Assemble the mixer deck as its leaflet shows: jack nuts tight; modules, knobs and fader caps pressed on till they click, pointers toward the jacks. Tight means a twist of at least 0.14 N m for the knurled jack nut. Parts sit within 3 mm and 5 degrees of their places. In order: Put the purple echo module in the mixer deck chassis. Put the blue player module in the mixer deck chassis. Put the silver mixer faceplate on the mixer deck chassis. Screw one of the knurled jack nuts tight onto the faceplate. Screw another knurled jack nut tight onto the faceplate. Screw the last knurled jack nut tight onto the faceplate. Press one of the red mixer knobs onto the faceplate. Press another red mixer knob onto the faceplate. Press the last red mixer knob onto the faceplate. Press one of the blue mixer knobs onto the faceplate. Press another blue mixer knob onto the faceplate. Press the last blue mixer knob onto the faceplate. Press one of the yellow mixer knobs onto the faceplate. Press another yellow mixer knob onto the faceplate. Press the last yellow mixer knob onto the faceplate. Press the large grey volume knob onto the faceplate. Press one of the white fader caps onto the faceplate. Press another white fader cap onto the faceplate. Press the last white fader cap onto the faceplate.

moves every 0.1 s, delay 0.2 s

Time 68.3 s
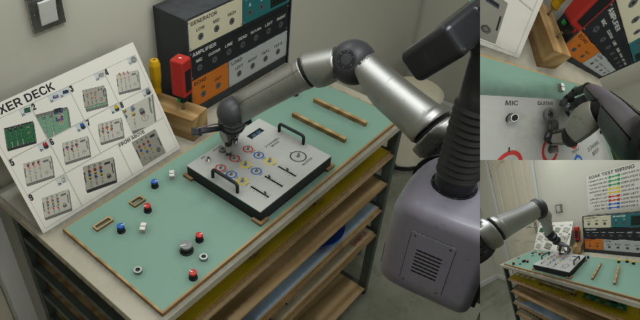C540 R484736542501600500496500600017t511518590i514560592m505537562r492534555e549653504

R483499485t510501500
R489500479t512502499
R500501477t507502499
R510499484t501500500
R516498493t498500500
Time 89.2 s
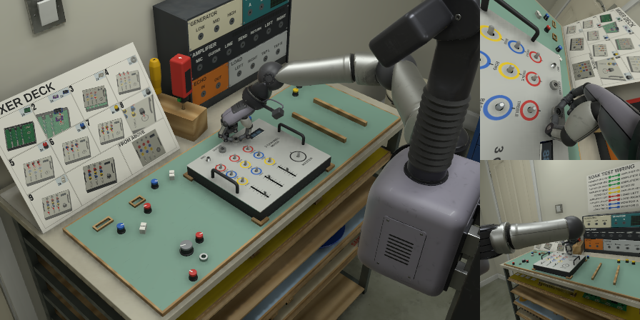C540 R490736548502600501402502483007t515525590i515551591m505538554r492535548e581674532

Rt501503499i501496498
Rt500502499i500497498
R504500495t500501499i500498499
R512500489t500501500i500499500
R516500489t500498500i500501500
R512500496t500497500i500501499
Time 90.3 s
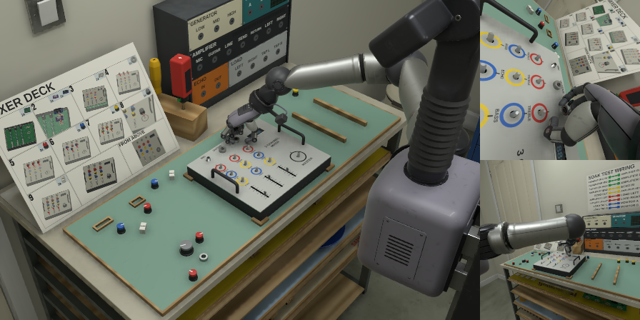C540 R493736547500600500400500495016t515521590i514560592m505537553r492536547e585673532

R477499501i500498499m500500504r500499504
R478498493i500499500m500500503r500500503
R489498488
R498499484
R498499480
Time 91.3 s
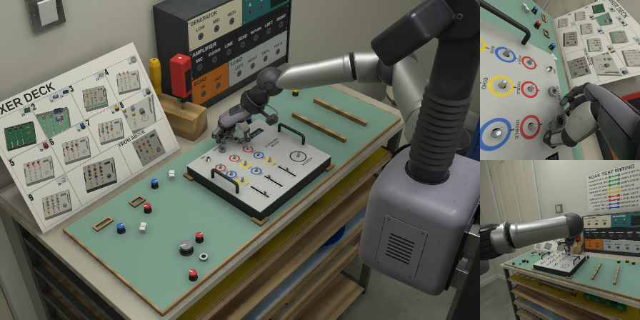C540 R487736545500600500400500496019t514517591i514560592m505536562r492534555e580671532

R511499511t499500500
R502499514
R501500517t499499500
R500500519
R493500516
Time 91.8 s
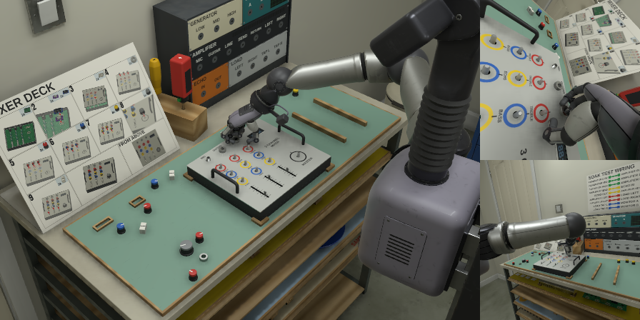C540 R493736546500600500400500496017t515519590i514561592m505536562r492534555e585671532

R484500509i500496499
R476499500
R479499492
R489499487i500501500
R498499484i500501500
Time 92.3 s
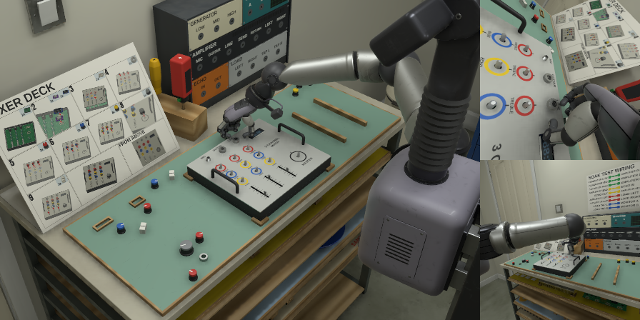C540 R490736552500600500400500496017t514518591i514560591m505536562r492534555e580672532

R498499480e505499500
R499499479t503502499
R506499481t505502499
R514498488
R523499498t502502499
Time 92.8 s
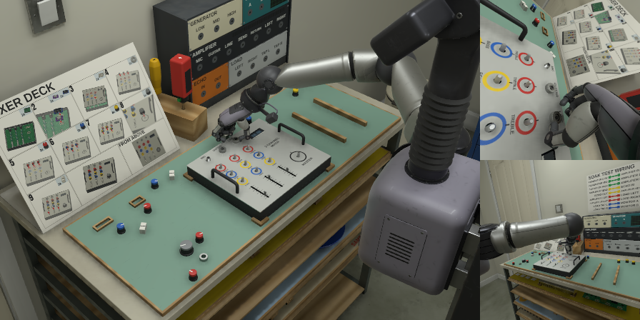C540 R488736547500600500400500496020t511516592i514560591m505536562r492534555e579671532

R522499505t499500500
R511499511
R502499514
R501500517
R500500519i499499500
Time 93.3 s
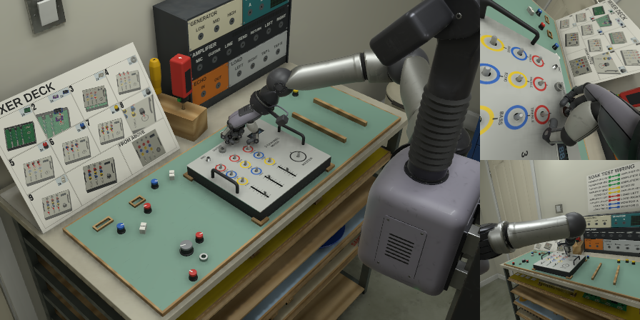C540 R494736545500600500400500496017t514519590i514561591m505536562r492534555e586671532

R493500516i499497500
R484500508
R476499499
R478499492
R489499487
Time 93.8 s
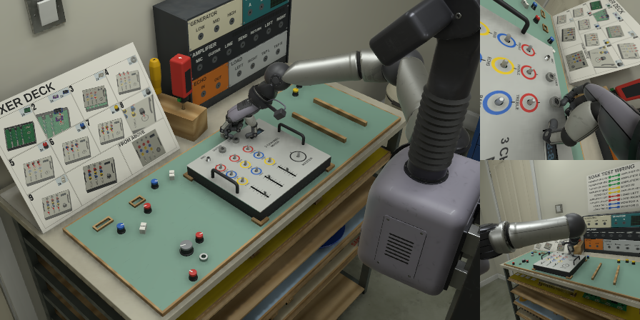C540 R492736552500600500400500496017t514518590i514560592m505536562r492534555e582672532

R498499484
R498499480
R500499479t503502500i500501500e506498500
R506499481t505503499e511501501
R511498487
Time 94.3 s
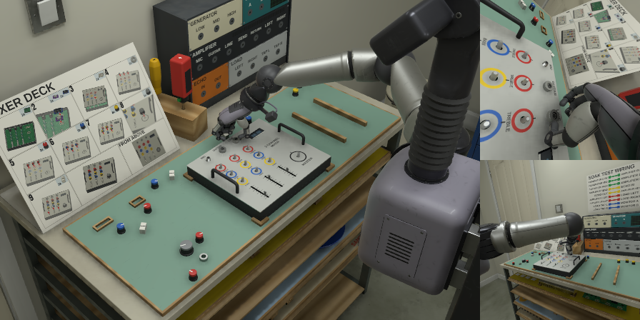C540 R487736548500600500400500496019t510516591i514560592m505536562r492534555e579671532

hold
Rt499500500
hold
hold
hold
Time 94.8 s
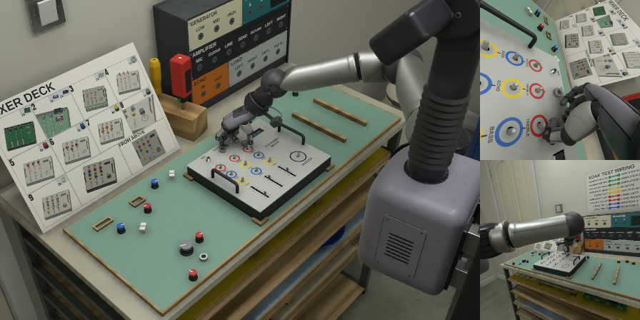C540 R490736543500600500400500496017t515519590i514561592m505536562r492534555e583671532

R509499502
R515499505
R513499510
R504499513
R501499516
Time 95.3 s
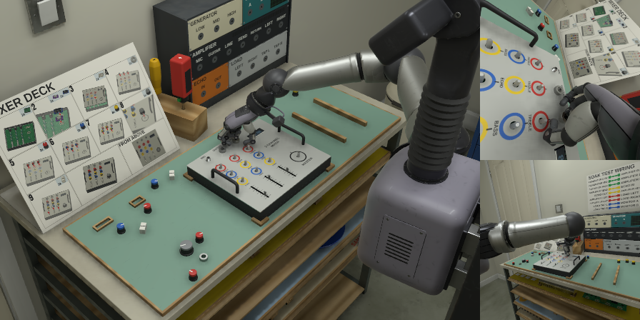C540 R492736544500600500400500496017t514519590i514561592m505536562r492534555e585671532

R501500519i499499499
R496500517i499497499
R488500512
R479499503i500496499
R476499495i500499500
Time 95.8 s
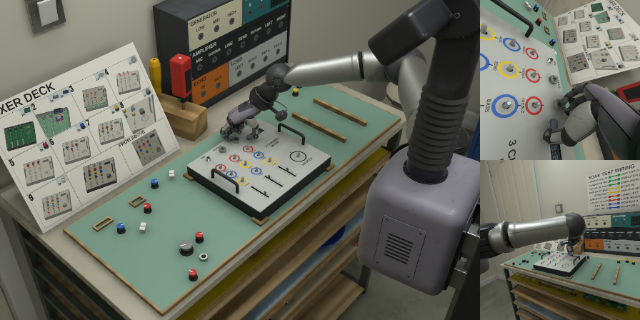C540 R493736549500600500400500496019t514519590i514564592m505536562r492534555e584672532

R485499489
R495499485i500501500
R499499481
R498499478t504500500
R503499479
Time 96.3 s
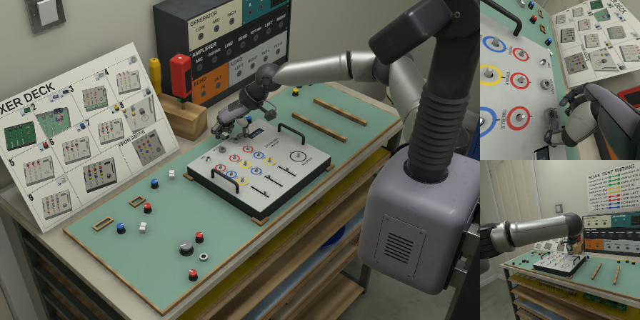C540 R487736550500600500400500496017t511518591i514560591m505536562r492534555e578671532

R510499484t507502499
R519499494
R524500503t500501499
R517499509t498500500
R505499513
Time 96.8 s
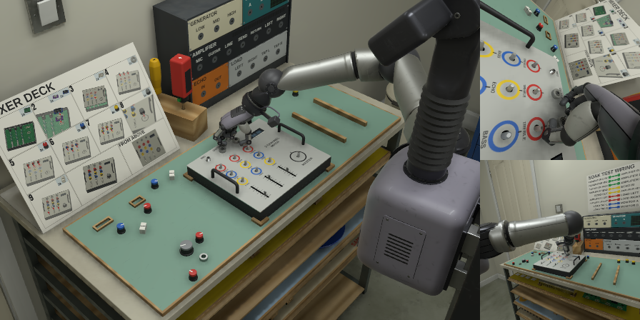C540 R489736544500600500400500496017t516518590i514560591m505536562r492534555e582670532

R500499516
R501499519
R496500518i499498500e494506500
R488500512i499496499
R479499503
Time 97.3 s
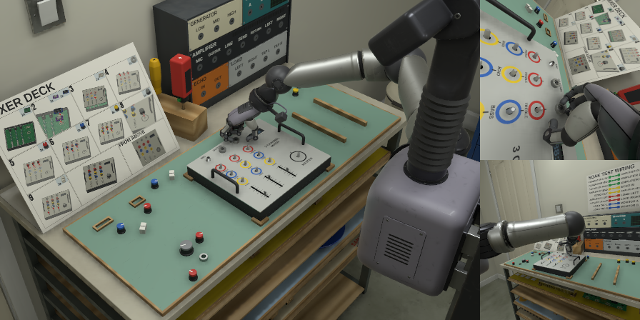C540 R493736548500600500400500496019t514519590i514563592m505536562r492534555e584670532

R476499495i500499500
R484499489
R495499485i500501500
R499499481
R498499478t503501500
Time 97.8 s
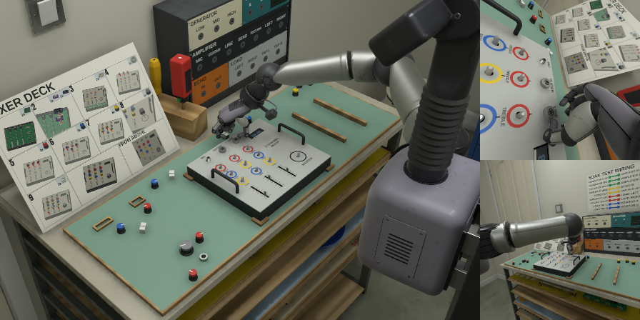C540 R487736551501600500400501496018t513518591i514560592m505536562r492534555e578672532

R503499479t506501500
R511500484
R519500494t504503498
R524500503t500501499
R516499509t499500500
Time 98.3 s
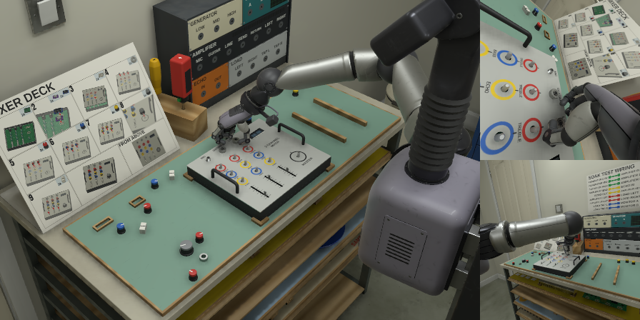C540 R488736544500600500400500496018t515518591i514560591m505536562r492534555e580670532

R505499513
R500499516
R501499519t499500500
R496500518i499498500
R488500512i499496500
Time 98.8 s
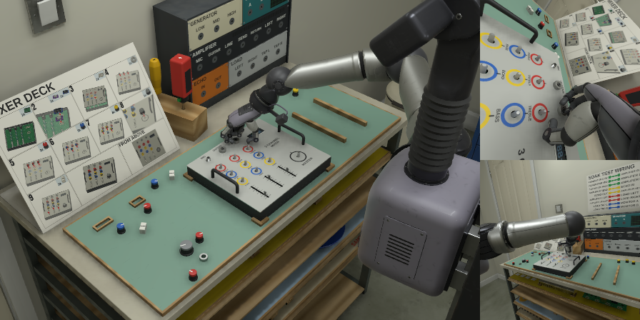C540 R493736547500600500400500496018t515519591i514562592m505536562r492534555e585670532

R479499502
R476499495i500499500
R485499489
R496499485i500501500e501500500
R499499481
